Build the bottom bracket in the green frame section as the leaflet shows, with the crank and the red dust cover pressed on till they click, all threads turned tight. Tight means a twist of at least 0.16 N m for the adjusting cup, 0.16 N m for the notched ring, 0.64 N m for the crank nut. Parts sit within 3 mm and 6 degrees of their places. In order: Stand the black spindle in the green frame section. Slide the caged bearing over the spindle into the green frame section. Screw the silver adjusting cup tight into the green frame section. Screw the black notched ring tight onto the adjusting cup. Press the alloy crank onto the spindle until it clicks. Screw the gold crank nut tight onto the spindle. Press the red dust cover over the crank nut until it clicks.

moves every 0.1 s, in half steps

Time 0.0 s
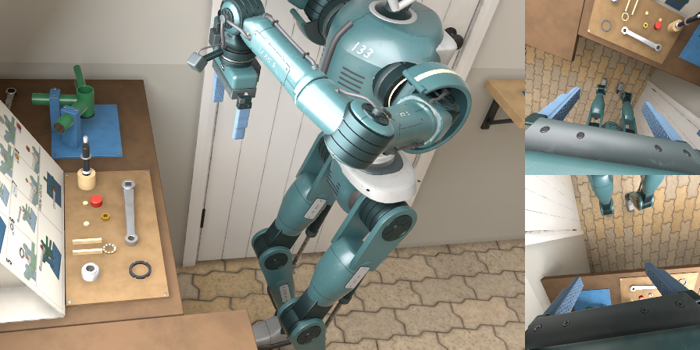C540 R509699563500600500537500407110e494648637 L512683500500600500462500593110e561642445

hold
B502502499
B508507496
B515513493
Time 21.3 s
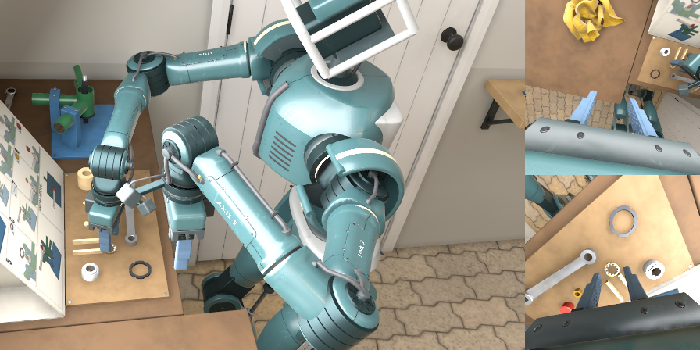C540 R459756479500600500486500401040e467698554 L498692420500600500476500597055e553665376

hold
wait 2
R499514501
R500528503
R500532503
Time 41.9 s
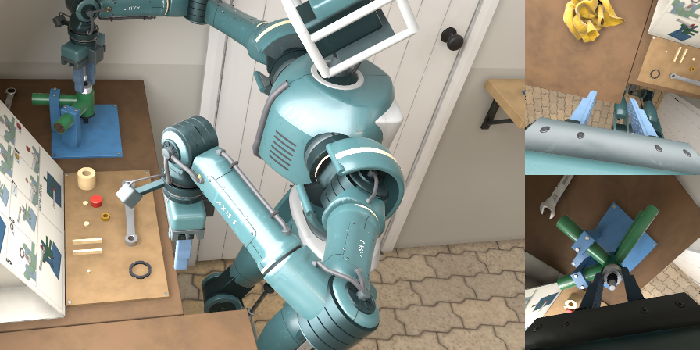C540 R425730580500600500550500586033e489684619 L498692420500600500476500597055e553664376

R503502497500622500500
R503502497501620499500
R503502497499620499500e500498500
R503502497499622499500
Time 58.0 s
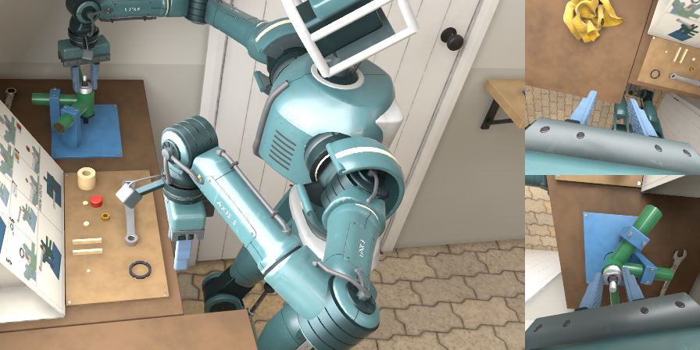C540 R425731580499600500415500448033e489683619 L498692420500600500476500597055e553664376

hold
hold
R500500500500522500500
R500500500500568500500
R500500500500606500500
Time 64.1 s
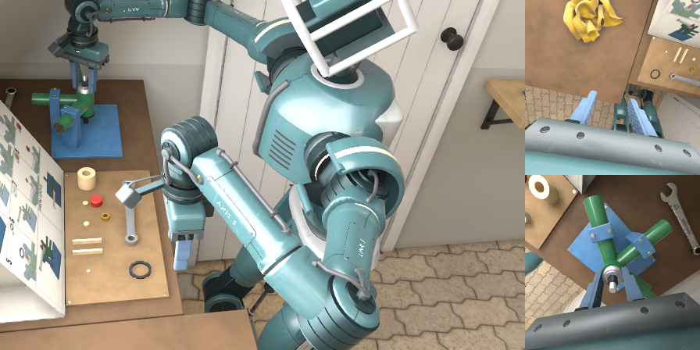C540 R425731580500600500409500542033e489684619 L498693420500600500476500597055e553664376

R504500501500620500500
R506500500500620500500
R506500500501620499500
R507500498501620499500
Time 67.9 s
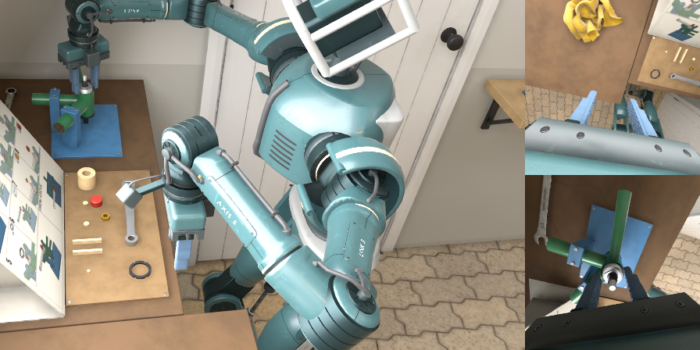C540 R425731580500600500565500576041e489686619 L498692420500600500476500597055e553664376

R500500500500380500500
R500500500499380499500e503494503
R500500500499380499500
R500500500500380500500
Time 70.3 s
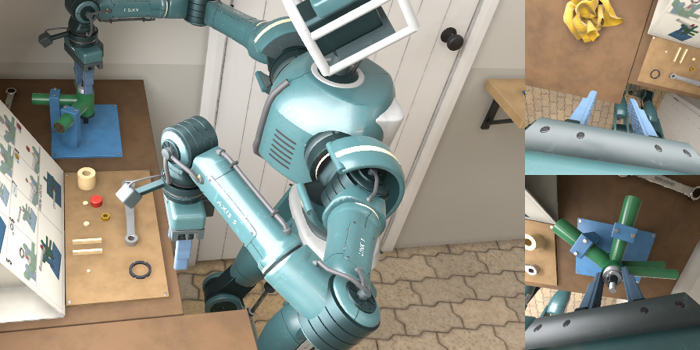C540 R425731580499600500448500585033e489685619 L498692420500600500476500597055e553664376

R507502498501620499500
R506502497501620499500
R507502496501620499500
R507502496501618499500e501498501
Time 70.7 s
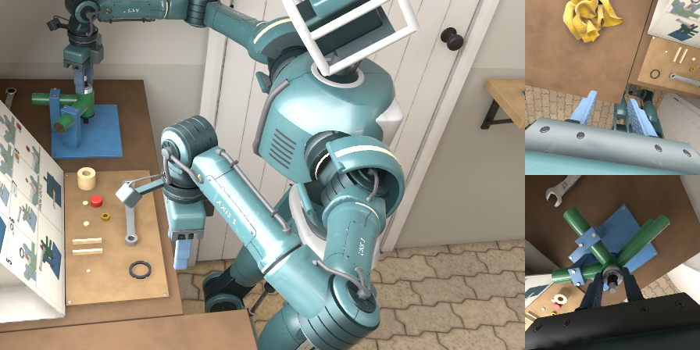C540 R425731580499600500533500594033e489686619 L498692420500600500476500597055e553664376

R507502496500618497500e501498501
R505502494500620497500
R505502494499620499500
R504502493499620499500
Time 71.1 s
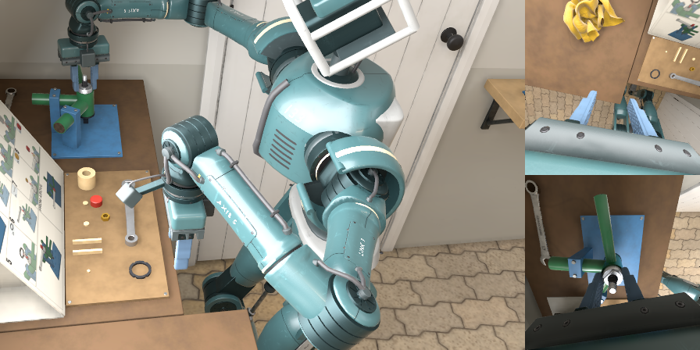C540 R425731581499600500594500535033e489686619 L498692420500600500476500597055e553664376

R504502493499620499500
R504502493499618499500
R503502491499618499500e500500500
R501502493500588500500e501498501
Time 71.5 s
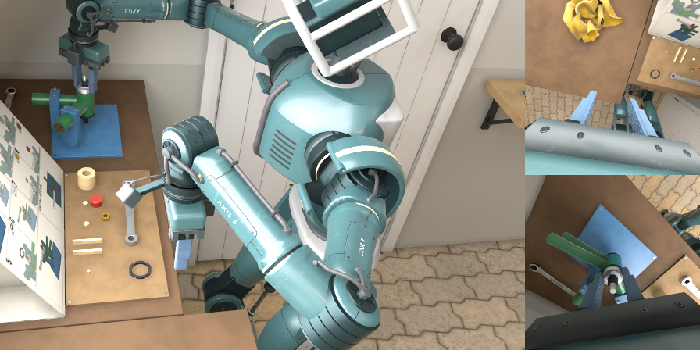C540 R425731581500600500587500451033e489686619 L498692420500600500476500597055e553664376

R501502493500542500500
hold
hold
R500500500500500500500
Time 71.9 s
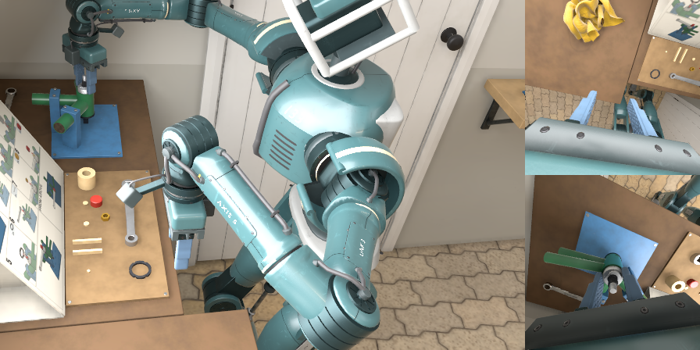C540 R425731580500600500576500435033e489686619 L498692420500600500476500597055e553664376

hold
hold
hold
hold
R499500499500500500510
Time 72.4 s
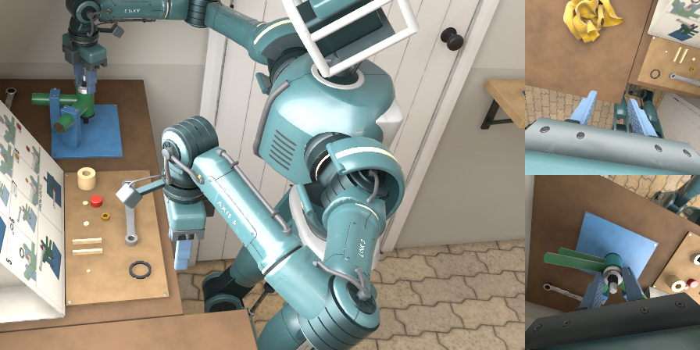C540 R425731580500600500576500435033e489686619 L498692420500600500476500597055e553664376

R499500499500500500508
hold
hold
R501500499500476500500
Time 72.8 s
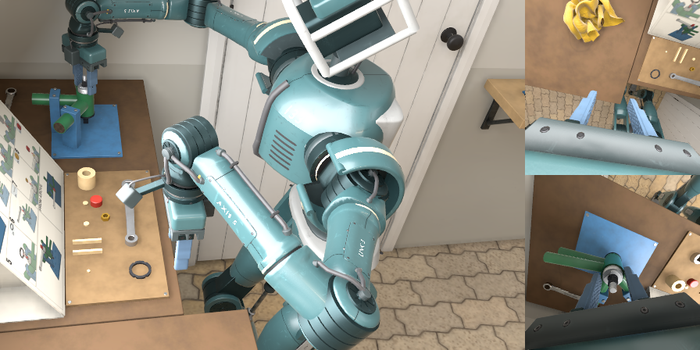C540 R425731580500600500577500436041e489686619 L498692420500600500476500597055e553664376

R501500496499430499500
R501502496499394499500
R500502497499382501500
R500500500499380501500
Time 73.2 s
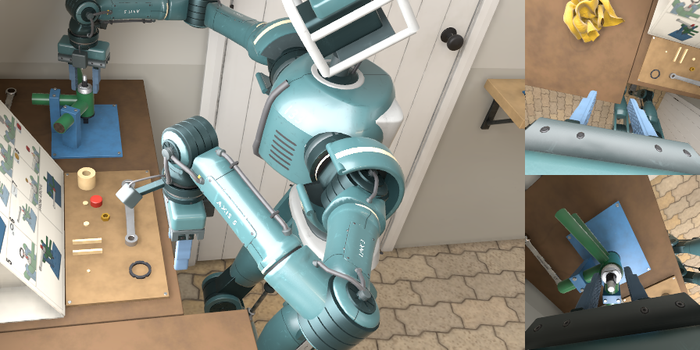C540 R425732579500600500600500506041e489686619 L498692420500600500476500597055e553664376

R500500500500380500500
R500500500500380500500
R500500500500380500500
R500500500500380500500
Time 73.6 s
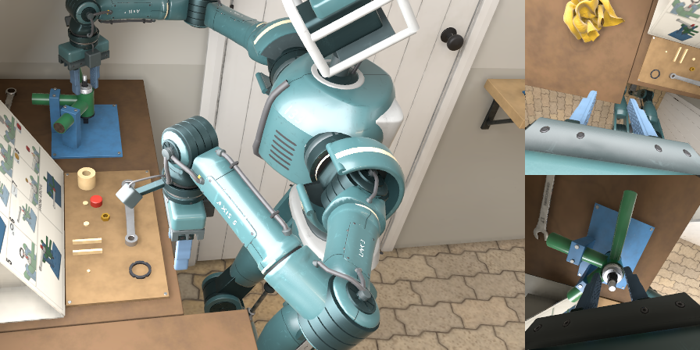C540 R425732580500600500559500580041e489686619 L498692420500600500476500597055e553664376

R500500500500380500500
R500500500500380500500e501494501
R500500500499380499500
R500500500499380499500
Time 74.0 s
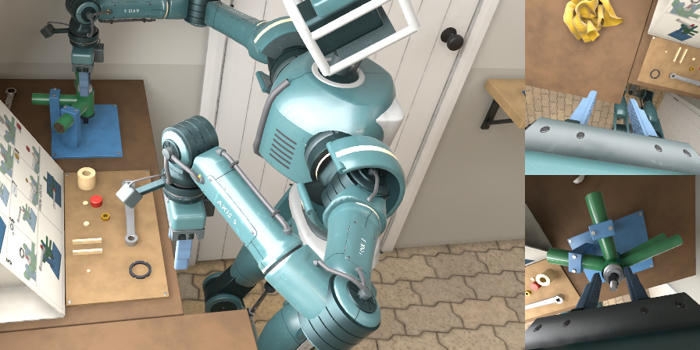C540 R425732580500600500476500597041e489685619 L498692420500600500476500597055e553664376

R500500500500380500500
R500500500500380500500
R500500500500380500500
R500500500500380500500
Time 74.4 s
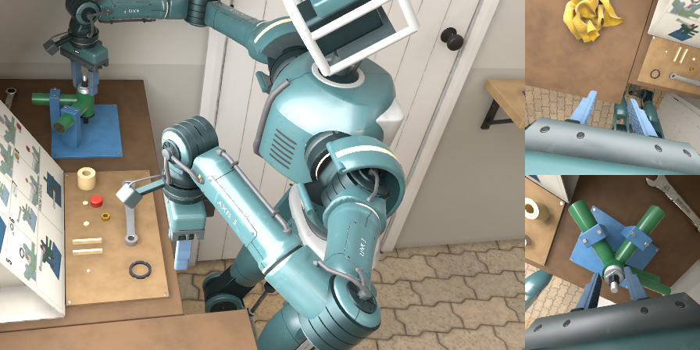C540 R425732579500600501410500543041e489685619 L498692420500600500476500597055e553664376

R500500500499380499500
R500500500499380499500
R500500500500380500500e499490501
R500500500500402500460
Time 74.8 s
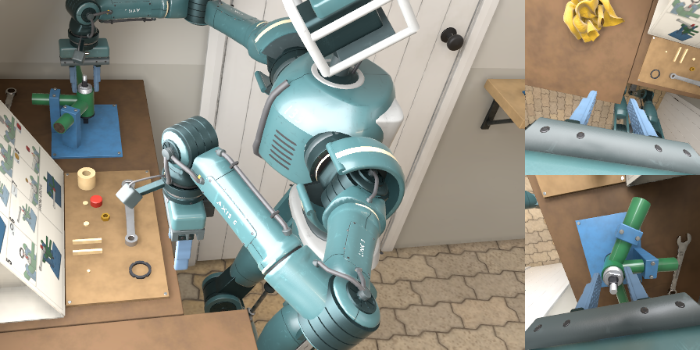C540 R425732580500600501408500460041e489684619 L498693420500600500476500597055e553664376

R499498501500448500500
R500500500
hold
R500500500500522500500
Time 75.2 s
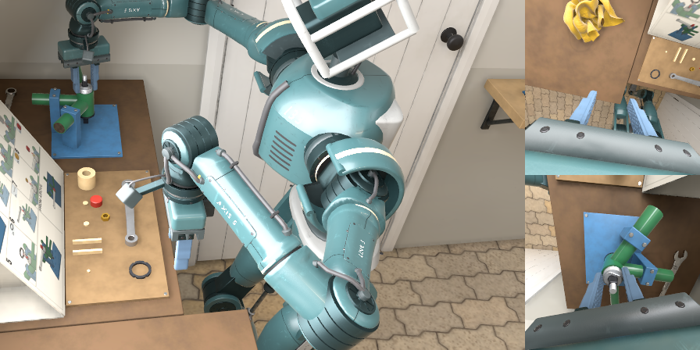C540 R425732580500600500414500449033e489684619 L498692420500600500476500597055e553664376

R500500500500566500500
R500500500500602500500
R501500501500616500500
R501500501500618500500
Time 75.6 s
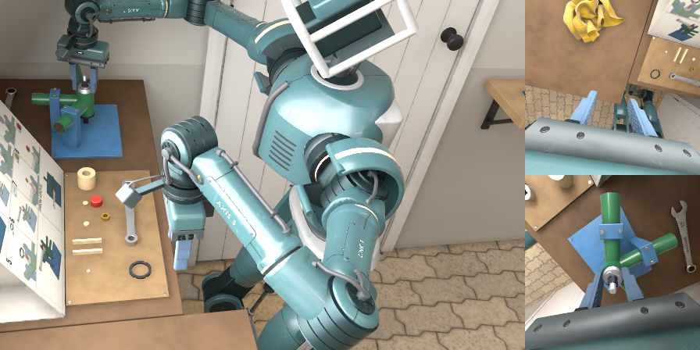C540 R425732579500600500402500519033e489684619 L498692420500600500476500597055e553664376

R503500500500618500500
R504500501501618501500
R504500501501618501500
R506500500501618499500
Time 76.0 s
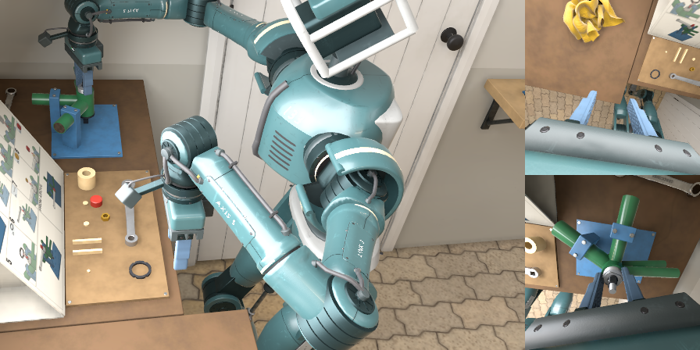C540 R425732580500600500451500587033e489685619 L498692420500600500476500597055e553664376

R507500498501618499500
R507500498501618499500e501496501
R508500497501618499500
R508500497501616499500
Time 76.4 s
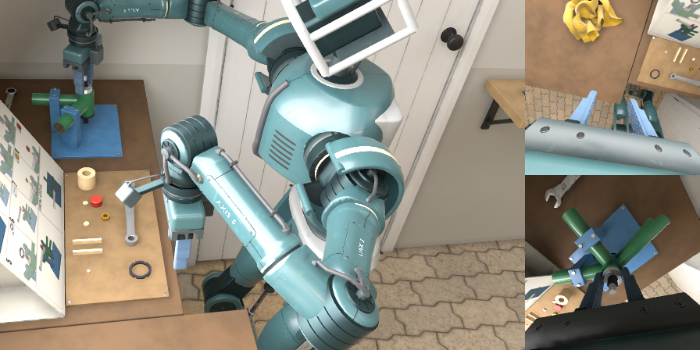C540 R424732580499600500535500594033e489685619 L498692420500600500476500597055e553664376

R507500496500616497500
R508500494500616497500
R507500493500618497500
R507502493500616497500
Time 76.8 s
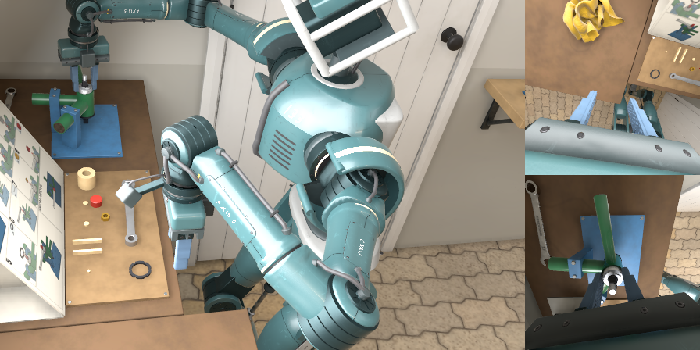C540 R425732581499600500594501535033e489686619 L498692420500600500476500597055e553664376

R505502491499616499500
R505502491499596499500
R503500491499550499500
R503500491499514499500
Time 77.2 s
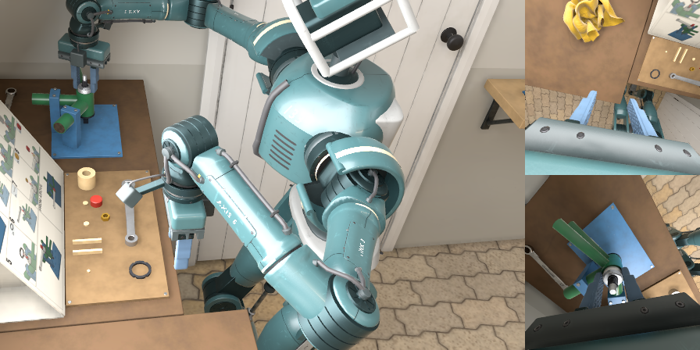C540 R425732581500600501598501482033e489687619 L498692420500600500476500597055e553664376

hold
hold
R503500491499516499500
R503500491499530499500
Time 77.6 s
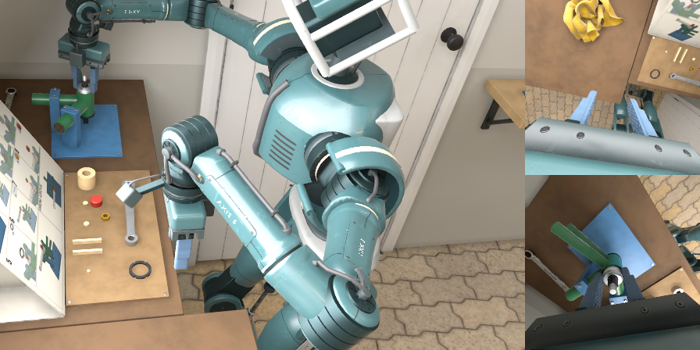C540 R425732581500600501597500474033e489687619 L498692420500600500476500597055e553664376

R503500491499524499500
hold
hold
R501500499500500500500
hold
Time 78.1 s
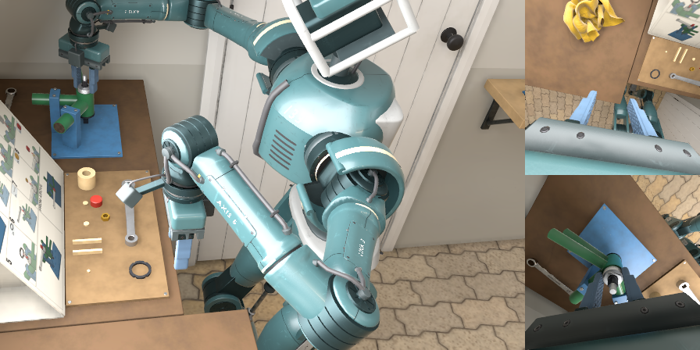C540 R425732581500600501594500467033e489687619 L498692420500600500476500597055e553664376

hold
hold
R500500500
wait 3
R500500500500500500510
R500500497
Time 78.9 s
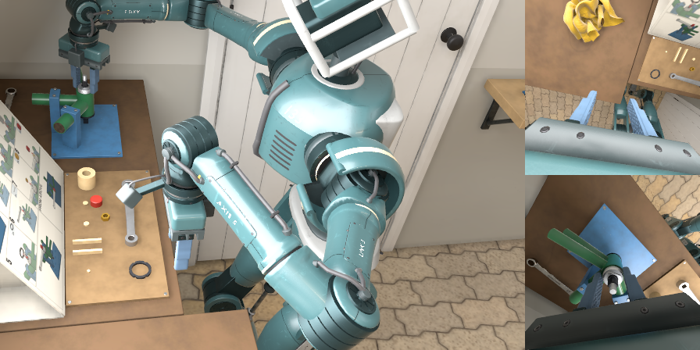C540 R425732581500600501594500467041e489687619 L498692420500600500476500597055e553664376

R501502493
R501502493499500499500
hold
R501490496500486500500
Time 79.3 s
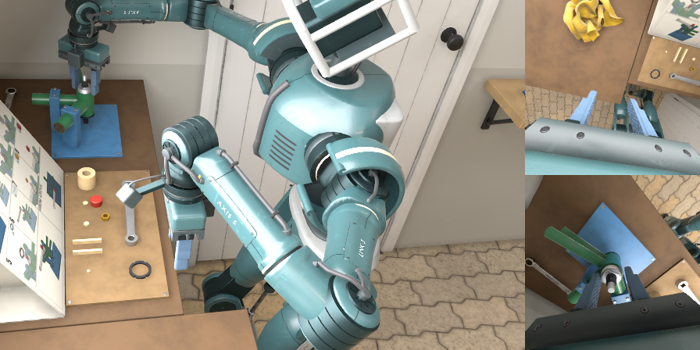C540 R425732580500600500595500468043e489687618 L498692420500600500476500597055e553664376

R504474493500462500500
R513468471500434500500
R527472443499410499513
R538482415499396499500
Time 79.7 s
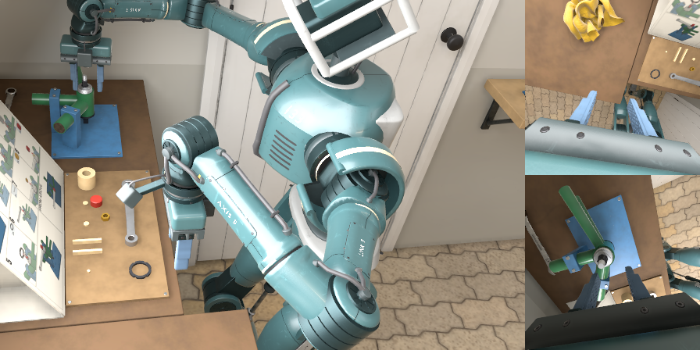C540 R429726571500600500598500521050e488686617 L498692420500600500476500597055e553664376

R546494401500394500500
R552504392500394500500
R552510389499394499500
R552514389499394499500
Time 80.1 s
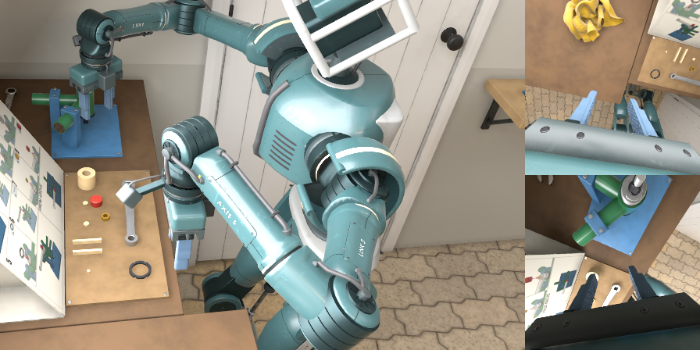C540 R440727548500600500554500584056e482688610 L498692420500600500476500597055e553664376

R552516389499394499500
R550518391499394499500e463508440
R550520391499394499500
R552522392497394500500
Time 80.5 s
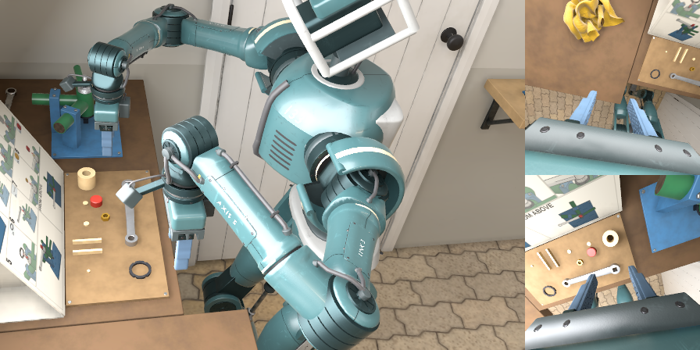C540 R451731524500600501479500598056e473690597 L498692420500600500476500597055e553664376

R550524394497394500500
R549528392500394500500
R550528391500394500500
R549530392499394499500
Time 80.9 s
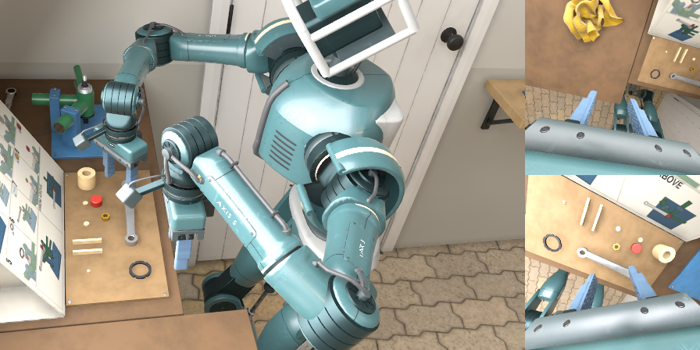C540 R462737501500600501416500554056e467693578 L498692420500600500476500597055e553664376

R550532394497394500500
R549538395497394500500
R548540397499394499500
R544546404500406500500
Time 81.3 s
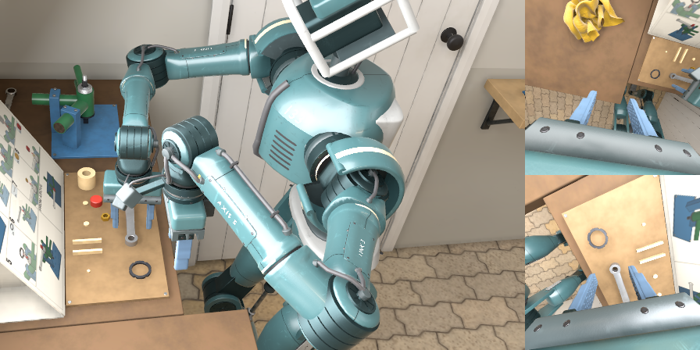C540 R472745479500600501402500479056e466695556 L498692420500600500476500597055e553664376

R541552412499424501500
R531550438497452500500
R516544468
R504530490499496499500
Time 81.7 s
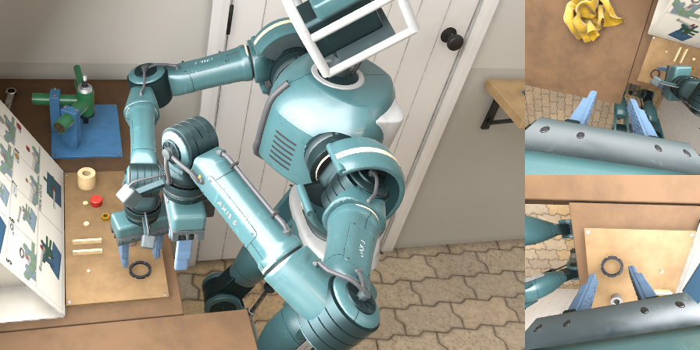C540 R477755468500600500412500452056e469698543 L498692420500600500476500597055e553664376

R500514497
hold
hold
hold
R500512500
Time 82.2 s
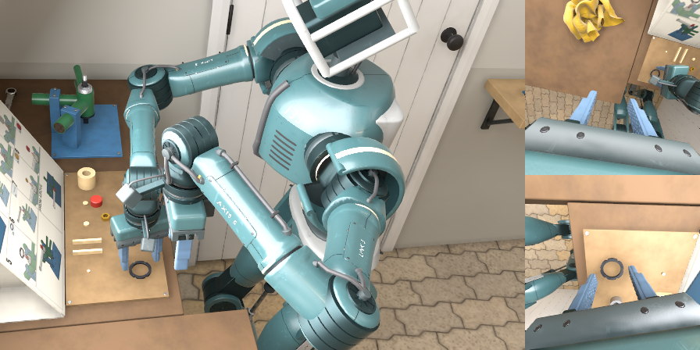C540 R477756467500600500412500452056e470699542 L498692420500600500476500597055e553664376

R503526500
R504530498
R501524499
R500514500
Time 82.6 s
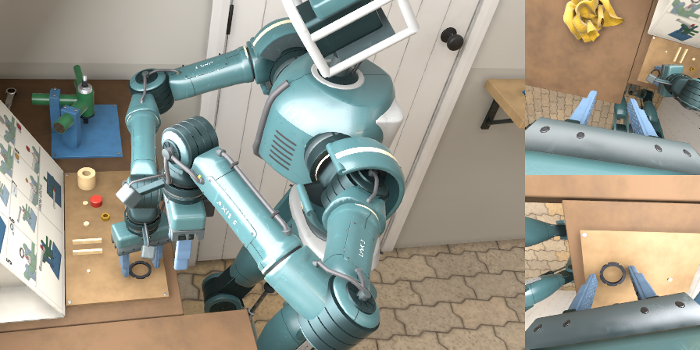C540 R478761467500600500412500452056e471702542 L498692420500600500476500597055e553664376

hold
hold
R500498500500500500460
R500498500500500500460
R500500500500500500460
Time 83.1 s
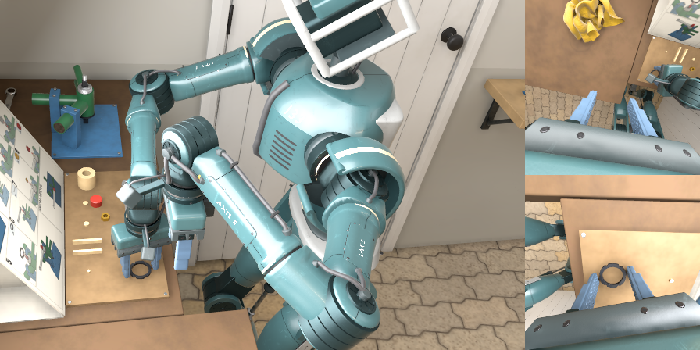C540 R478762467500600500412500452046e471702542 L498692420500600500476500597055e553664376

R500500500500500500460
R500500500500500500490
R500500500500500500490
R500500500500500500490
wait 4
R499478504
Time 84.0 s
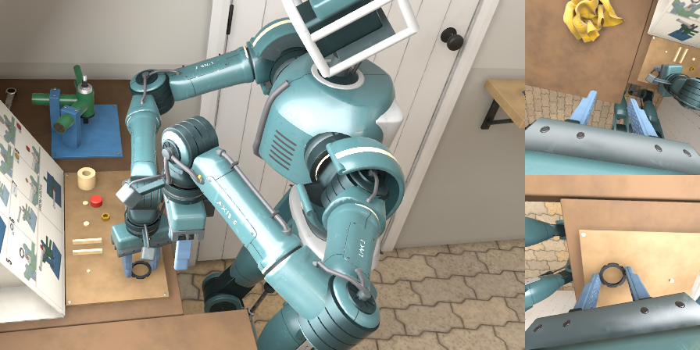C540 R478761467500600500412500452044e471702542 L498692420500600500476500597055e553664376

R493454513
R480438539500492500500
R467432568500484500500
R457434589500474500500
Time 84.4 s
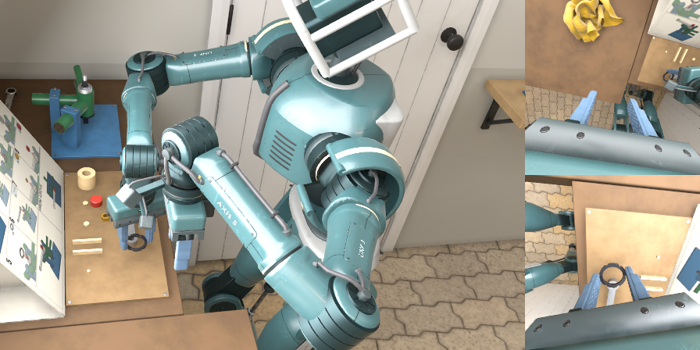C540 R473748477500600499416499445044e467696550 L498692420500600500476500597055e553664376

R455442598500466500500
R454450602501462499500
R451452605501462499500
R450456606503464500500
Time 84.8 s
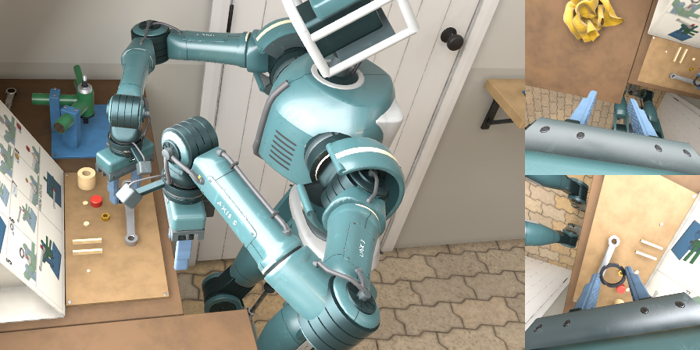C540 R463737500500600499434500424044e465689572 L498692420500600500476500597055e553664376

R450460606501464501500
R451464605500464500500
R450464606500462500500
R448464608501462499500
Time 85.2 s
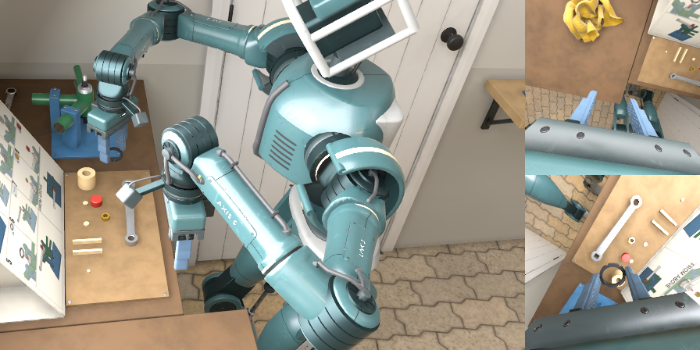C540 R452729522500600499457499410044e471684593 L498692420500600500476500597055e553664376

R448466608503462500500
R450470606501464501500
R448472608500462500500
R447472609500462500500
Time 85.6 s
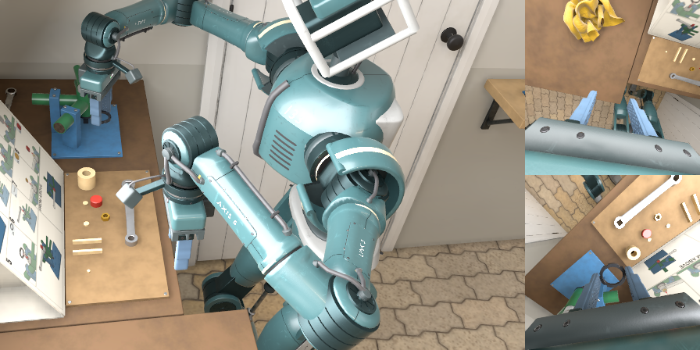C540 R441722545500600499483499401044e479680608 L498692420500600500476500597055e553664376

R448474611500462500500
R450476609501462501500
R448478608501462501500
R452486598500462500500
